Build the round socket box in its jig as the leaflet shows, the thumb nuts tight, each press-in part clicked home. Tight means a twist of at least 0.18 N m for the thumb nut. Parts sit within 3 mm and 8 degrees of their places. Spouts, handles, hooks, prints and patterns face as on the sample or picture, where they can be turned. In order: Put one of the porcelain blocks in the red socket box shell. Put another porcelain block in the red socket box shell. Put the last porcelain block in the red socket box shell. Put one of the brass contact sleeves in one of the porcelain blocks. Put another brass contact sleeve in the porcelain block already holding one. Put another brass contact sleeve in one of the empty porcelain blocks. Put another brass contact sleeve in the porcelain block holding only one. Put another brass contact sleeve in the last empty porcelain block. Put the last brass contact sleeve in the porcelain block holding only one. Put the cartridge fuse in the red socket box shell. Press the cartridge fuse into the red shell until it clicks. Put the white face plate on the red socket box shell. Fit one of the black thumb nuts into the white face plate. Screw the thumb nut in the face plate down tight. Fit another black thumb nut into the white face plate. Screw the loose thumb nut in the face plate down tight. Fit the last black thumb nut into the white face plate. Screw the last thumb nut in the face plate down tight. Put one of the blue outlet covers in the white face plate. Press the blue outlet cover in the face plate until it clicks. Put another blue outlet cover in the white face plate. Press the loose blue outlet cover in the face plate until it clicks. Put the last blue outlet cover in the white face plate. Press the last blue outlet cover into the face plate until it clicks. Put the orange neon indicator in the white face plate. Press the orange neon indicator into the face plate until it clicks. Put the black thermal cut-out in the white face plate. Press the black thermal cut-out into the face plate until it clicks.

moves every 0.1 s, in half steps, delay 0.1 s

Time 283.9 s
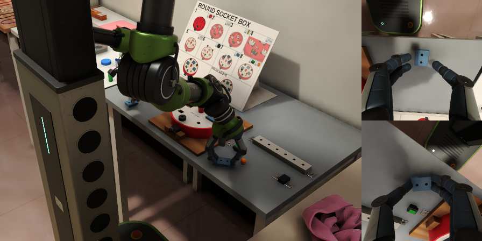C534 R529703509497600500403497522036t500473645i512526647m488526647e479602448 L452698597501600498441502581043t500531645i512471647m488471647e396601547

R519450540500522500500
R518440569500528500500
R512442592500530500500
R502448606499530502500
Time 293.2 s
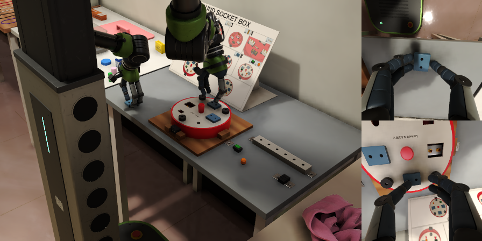C534 R523684575491599510436486575033t500471649i512521646m488521646e500605502 L452703597501600498440502580034t500526645i512476647m488475647e397602548

R529498411497460497500 Lt500496500i500505500m500505500
R531508403497458497500 Lt500499500i500501500m500501500
R533514399497458497500 L501500498t500495499i500504499m500504499
R533516399497458495500 Lt500491497i500507497m500507497
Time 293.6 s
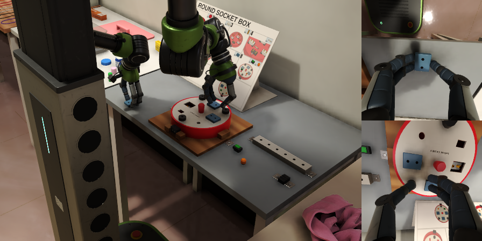C534 R528684560490599506419488558026t500478646i512520646m488520646e497607487 L452703597502600498440502580030t500525646i512478647m488478647e397602548

R533518399498458493500 Lt500489496i500508497m500508497
R533520399498458493500
R532522401499458496500 Lt500489497i500509498m500509498
R532524401499458496500
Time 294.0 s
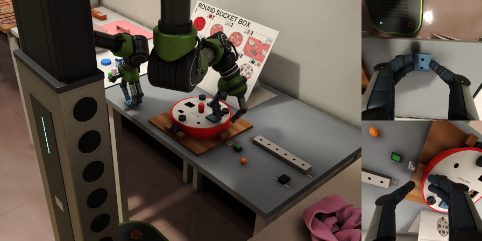C534 R535687541492600503407492535025t500478646i512520646m488520646e492608470 L452703597502600498440502580028t500523645i512478646m488478646e397602548

R532526401499460496500
R530528402500460494500
R528530406500458494500
R525530416500458494500
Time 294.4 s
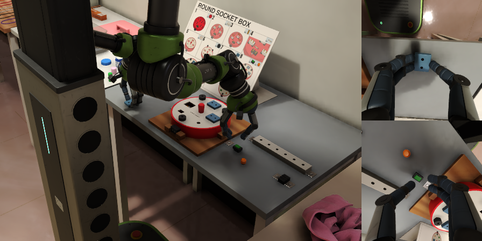C534 R540692523494600501401494509025t500478646i512520646m488520646e483605459 L452703597502600498440502580028t500524645i512478647m488478647e397602548

R522532433500458494500
R515526454500466494500
R508516475501478496500
hold
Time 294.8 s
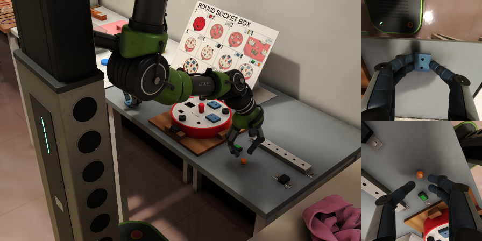C534 R544697512497600499401497485025t500478646i512520646m488520646e473603456 L452703597502600498440502580028t500524645i512478647m488478647e397602548

R501502498
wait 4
R500500500
hold
hold
R500500500 L500494500
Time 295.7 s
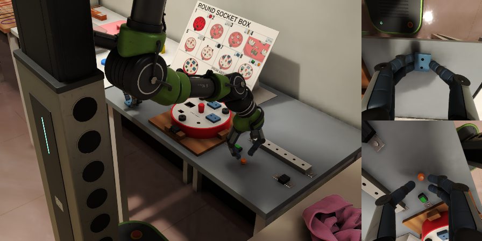C534 R544698511497600500401497483025t500478646i512520646m488520646e472603456 L452703597502600498440502580028t500524645i512478647m488478647e397602548

L500488500500502500500
L509480497500516500500
L520474492500530500500
L534472486500540500500
